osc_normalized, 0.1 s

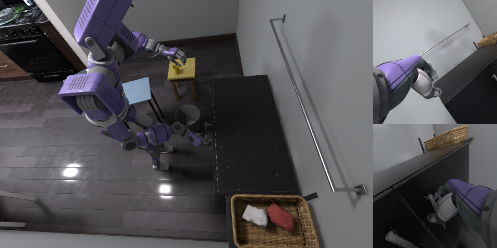R 504 -131 705, 69 33 -65, 43 -90 0, 40, tips 15 21 124, 22 80 127, 4 72 125, -12 73 122. L 358 282 989, 57 -22 -79, -74 26 -62, 28, tips 15 -25 124, 21 -68 125, 4 -68 125, -13 -69 122. Base. Camera 544 -645 1750, -15 52 -84, 99 4 -15

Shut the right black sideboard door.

[-0.027, -0.011, 0.025, 0.000, 0.000, 0.000, 0.11, 0.000, 0.000, 0.000, 0.000, 0.000, 0.000, 0.000, 0.000, 0.000, 0.000, 0.000, 0.000, 0.000, 0.000, 0.000, 0.000, 0.000, 0.000, 0.43, 0.000, 0.000, 0.000, 0.000, 0.000, 0.000, 0.000, 0.000, 0.000, 0.000, 0.000, 0.000, 0.000, 0.000, 0.000]
